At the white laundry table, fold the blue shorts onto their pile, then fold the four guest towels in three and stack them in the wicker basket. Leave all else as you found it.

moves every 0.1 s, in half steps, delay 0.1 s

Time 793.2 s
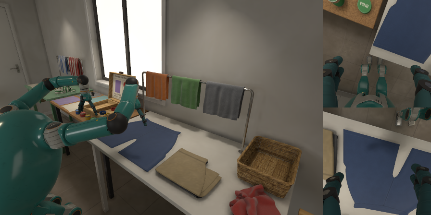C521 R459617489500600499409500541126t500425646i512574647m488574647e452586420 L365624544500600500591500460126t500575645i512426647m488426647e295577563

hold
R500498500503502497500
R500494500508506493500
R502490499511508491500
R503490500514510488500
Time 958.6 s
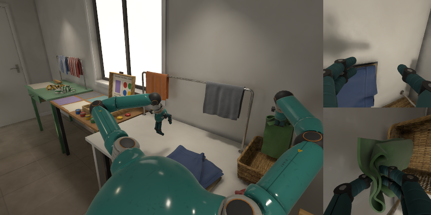C521 R662606465545573552452568445003t500490646i512510647m488511648e616578364 L507629492528591532559458568080t500549645i512452646m488452646e418587464

hold
hold
hold
hold
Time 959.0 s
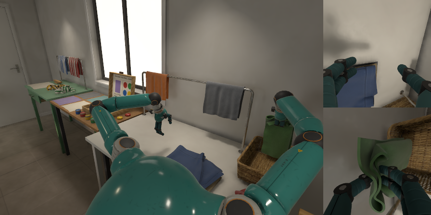C521 R661606465545573552452568445003t500490646i512510647m488511648e616578364 L507629492528591532559458568080t500549645i512452646m488452646e417587464

hold
hold
hold
hold
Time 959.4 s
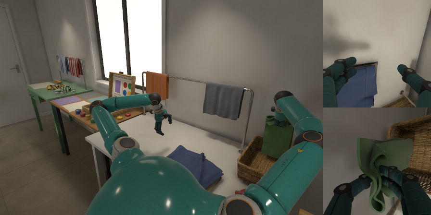C521 R661606465545573552452568445003t500490646i512510647m488511648e616578364 L507629492528591532559458568080t500549645i512452646m488452646e418587464

hold
hold
hold
hold
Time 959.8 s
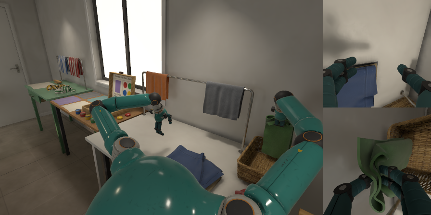C521 R661606465545573552452568445003t500490646i512510647m488511648e616578364 L507629492528591532559458568080t500549645i512452646m488452646e418587464

hold
hold
hold
hold
hold
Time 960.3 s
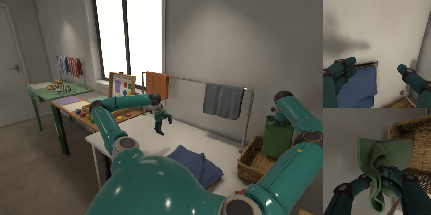C521 R661606465545573552452568445003t500490646i512510647m488511648e616578364 L507629492528591532559458568080t500549645i512452646m488452646e418587464

R511504509
R521508519498500501500
R523514520
R519516516
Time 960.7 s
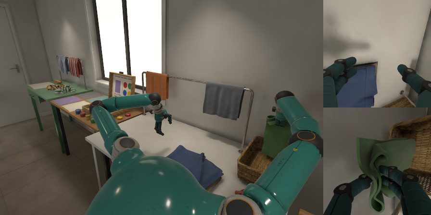C521 R664607468544574551452568444003t500490646i512510647m488511648e614580367 L507629492527591532559458568080t500549645i512452646m488452646e418587464

R511522509
R504526502498500501500
R500532500
R499536498498500501500
